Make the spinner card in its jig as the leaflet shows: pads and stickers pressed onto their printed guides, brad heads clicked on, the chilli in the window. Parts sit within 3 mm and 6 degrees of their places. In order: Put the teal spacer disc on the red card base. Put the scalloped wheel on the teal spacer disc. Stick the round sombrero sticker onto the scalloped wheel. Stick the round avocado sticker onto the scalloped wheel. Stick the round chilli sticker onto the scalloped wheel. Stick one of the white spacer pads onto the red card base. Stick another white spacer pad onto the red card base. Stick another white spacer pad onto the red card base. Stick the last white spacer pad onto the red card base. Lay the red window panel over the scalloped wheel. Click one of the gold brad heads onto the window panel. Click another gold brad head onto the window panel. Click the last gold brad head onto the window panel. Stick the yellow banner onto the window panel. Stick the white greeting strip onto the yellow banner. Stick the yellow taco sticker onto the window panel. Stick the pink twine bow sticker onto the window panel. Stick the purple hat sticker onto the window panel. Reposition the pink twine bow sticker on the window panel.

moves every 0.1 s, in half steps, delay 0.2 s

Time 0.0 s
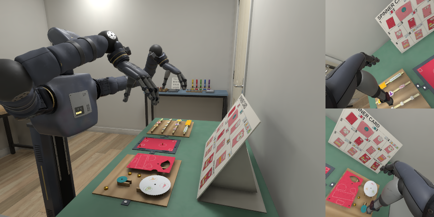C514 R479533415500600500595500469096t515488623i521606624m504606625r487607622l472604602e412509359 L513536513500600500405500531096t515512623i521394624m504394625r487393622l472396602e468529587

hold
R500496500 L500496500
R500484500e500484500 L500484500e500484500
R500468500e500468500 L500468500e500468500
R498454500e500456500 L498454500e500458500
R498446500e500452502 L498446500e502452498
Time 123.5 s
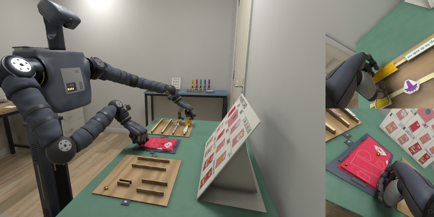C514 R469601468502600501597498476000t517540604i520551605m507544564r490541558l478541552e411574403 L536595547502600499403502525019t517476606i517429607m506457574r490459566l478461560e446535598

R498546498t502515494i502487494
R498532496r500501499e498502496
R498516496m500500499r499501499e504498498
R498508498
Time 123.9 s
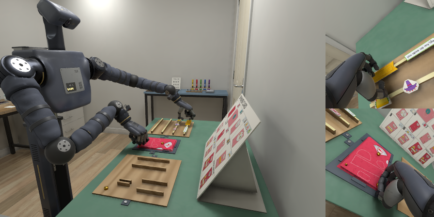C514 R469601468502600501597498476000t517540603i520551604m507545563r490542556l478542551e410574403 L535595547502600499403502525019t517476606i517429607m506457574r490459566l478461560e446535598

R498500498
hold
R498502498
Ri502486491
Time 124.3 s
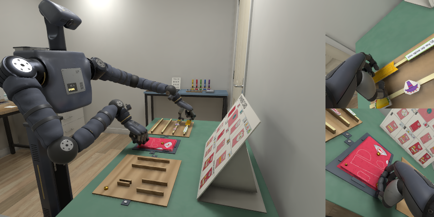C514 R469600468500600500597500476000t517541605i520551606m507545562r490543556l478542551e412573403 L536596547502600499403502524019t517476606i517429607m506457574r490459566l478461560e446535598

R498504498
R498502498i502487491
R498492498t502509494i501493494m500499503r500499502l500499501
R497480494t501498500i500504499m500498507r500498507l501498505
R496462482t500491502i498512501m499500508r500498506l501497506
R490456461t500490503m499501507l501498506
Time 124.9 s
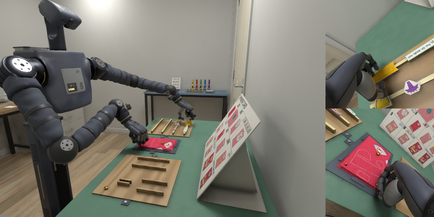C514 R469600467500600500597500476000t517541606i520550607m507545563r490542556l478542551e412573403 L536595547502600499403502524019t517476606i517429607m506457574r490459566l478461560e446535598

R481466427t500492501m500500506r500500502e478486436
R475484398i499503500m500500502r500500502e456484410
R471496380m500500502l500500502e432480396
R469500374m500500501r500500502e418472393
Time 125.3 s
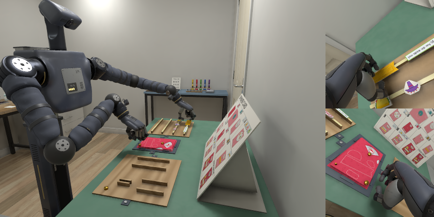C514 R467592459500600500597500476006t518532608i518562608m506544572r490540562l479539558e410571396 L536595547502600499403502525019t517476606i517429607m506457574r490459566l478461560e446535598

R469500374r500500502e410460394
R469502374e403450400
R468500372e397438409
R469502374e394428417
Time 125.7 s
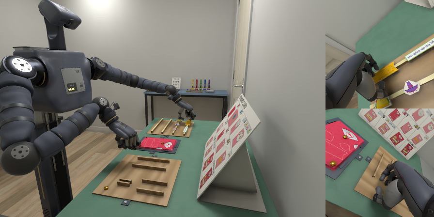C514 R460591433500600500597500476007t518531607i518563608m506544574r490540565l478539560e394565373 L536595547502600499403502525019t517476606i517429607m506457574r490459566l478461560e446535598

R469504378
R472508386
R477518406
R481526427
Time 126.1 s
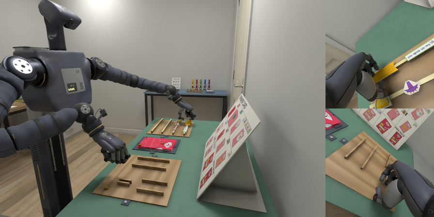C514 R454592406500600500597500476007t518531607i518563608m506544574r490540566l478539560e372550355 L536595547502600499403502525019t517476606i517429607m506457574r490459566l478461560e446535598

R488526453
R493520470
R497510486
hold
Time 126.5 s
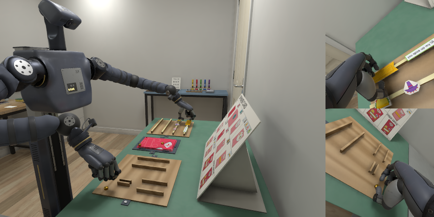C514 R450596390500600500597500476007t518531607i518563608m506544574r490540566l478539560e359539350 L536595547502600499403502525019t517476606i517429607m506457574r490459566l478461560e446535598

hold
hold
R502508500
R504514500
R504518500
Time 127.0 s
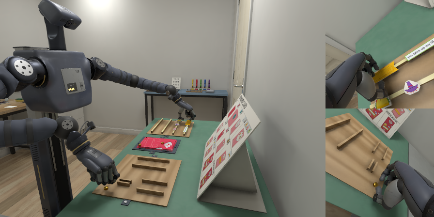C514 R449597388500600500597500476007t518531607i518563608m506544574r490540566l478539560e358538350 L536595547502600499403502525019t517476606i517429607m506457574r490459566l478461560e446535598

R504518498
R502516498
R500512500t500504499i501496500
R500508500t500505499i501495500
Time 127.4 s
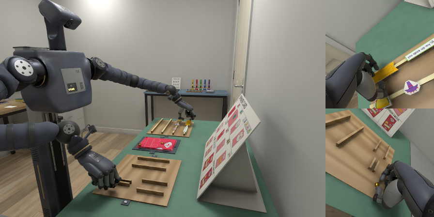C514 R450601388500600500597500476007t518531607i518563608m506544574r490540566l478539560e359540351 L536595547502600499403502525019t517476606i517429607m506457574r490459566l478461560e446535598

R500506500t500505500
Ri500496500
R500502500t500499500i500499500
Rt500501498i500496498m500500498r500500499l501500498
Rm500500497r500500497
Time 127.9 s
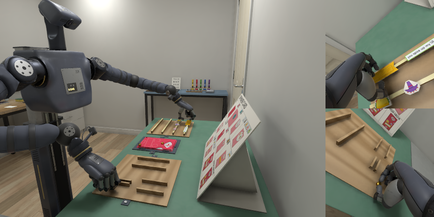C514 R450602388500600500597500476002t517535607i518559608m506544574r490540566l478539560e359541351 L536595547502600499403502525019t517476606i517429607m506457574r490459566l478461560e446535598

Rt501503498i501496498m500500497l501500497
R500500500m500500497r500500497
R500496500t500503499m500500497r500500497l500501498
R500486500m500500497r500501498l500501498
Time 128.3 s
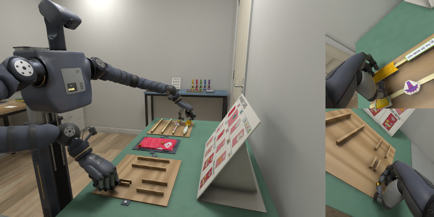C514 R450603388500600500597500476002t518534606i518558607m506544572r490540563l479539558e359541351 L536595547502600499403502525019t517476606i517429607m506457574r490459566l478461560e446535598

R500474502
R503458512t500505498i500495498m500500498r500501498l500501498
R507448530m500500497r500501498
R516458563t501506497i501494497r500501497l500501498e547530512
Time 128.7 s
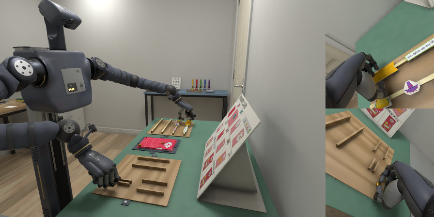C514 R450599389500600500597500476002t518534606i519558607m507544568r490541561l479540555e359540351 L536595547502600499403502525019t517476606i517429607m506457574r490459566l478461560e446535598

R525476594e575562529
R531490616t500507497m500501498r500501498l500501498e593582548
R529498624e600584563
R529500626e603578577
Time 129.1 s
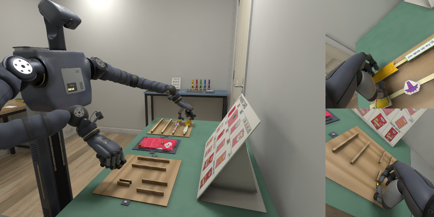C514 R454591404500600500597500476002t518534606i518558608m507544565r490542558l478541553e368546353 L536595547502600499403502524019t517476606i517429607m506457574r490459566l478461560e446535598

R529500624e602566585
R531500624e599554593
R531500626m500500499r500501499l500500499e593542600
R529500626e586532605
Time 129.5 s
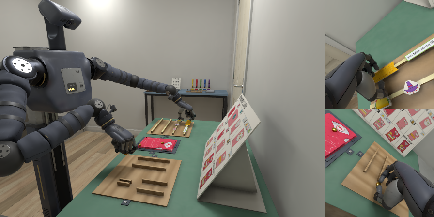C514 R461591430500600500597500476002t517534606i518558608m507545564r490542557l478542552e390563369 L536595547502600499403502525019t517476606i517429607m506457574r490459566l478461560e446535598

R529500624e576524608
R529500624e568514610
R529500624e560506611
R529502620e550500608
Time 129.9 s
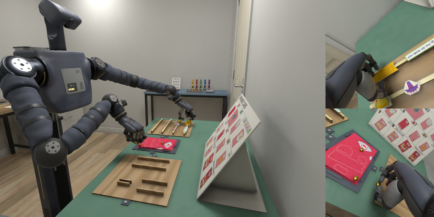C514 R467592457500600500597500476002t517534606i518558608m507545563r490543556l478542551e408570391 L536595547502600499403502524019t517476606i517429607m506457574r490459566l478461560e446535598

R526506612e541494599
R520514593e539480571
R516520569e538472543
R512520545e528476524
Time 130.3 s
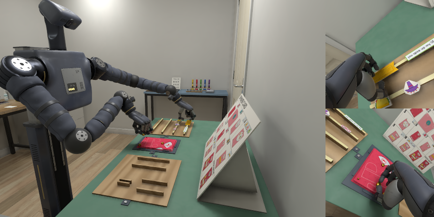C514 R473593482500600499597500476002t517534606i518558608m507545563r490543556l478542551e420570414 L536595547502600499403502524019t517476606i517429607m506457574r490459566l478461560e446535598

R506518526e515484513
R503510512e506492503
hold
hold
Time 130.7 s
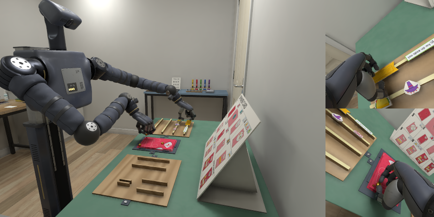C514 R475597491500600499597500476002t517534606i518558608m507545563r490543556l478542551e426565421 L536595547502600499403502524019t517476606i517429607m506457574r490459566l478461560e446535598

hold
R500504502
R499510506e506494501
R499512506e510488499
R500510504e510488495
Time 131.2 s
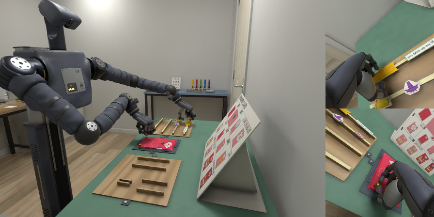C514 R475597491500600500597500476002t517534606i518558608m507545563r490543556l478542551e426565421 L536595547502600499403502525019t517476606i517429607m506457574r490459566l478461560e446535598

R500508500e510488495
R500508498e509488493
R500508500e510490495
R500508500e508490495
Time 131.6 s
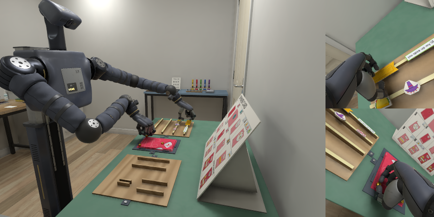C514 R475599492500600500597500476002t517534606i518558608m507545563r490543556l478542551e428562421 L536595547502600499403502525019t517476606i517429607m506457574r490459566l478461560e446535598

Re504494498
hold
hold
hold
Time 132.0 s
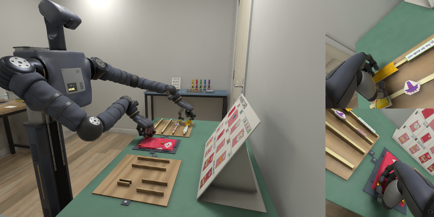C514 R475601492500600500597500476002t517534606i518558608m507545563r490543556l478542551e430560420 L536595547502600499403502524019t517476606i517429607m506457574r490459566l478461560e446535598

R500500500t501503499i501497499
R500498500t500501500i500499500
R500494498t500498500i500502500
R500490498t500497500i500503500
Ri500504500m500500501
Rt500499500i499502500m500499505r500500503l500499501
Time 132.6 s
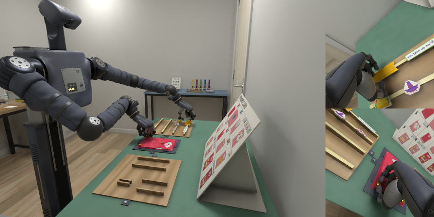C514 R475600492500600500597500476003t518534606i519558608m507545563r490543556l478542551e430560420 L536595547502600499403502525019t517476606i517429607m506457574r490459566l478461560e446535598

Rt500504500i500496500m500499511r500497510l501497509
R498498500t500505500
Ri501495500
R500498500t500503500i500495500
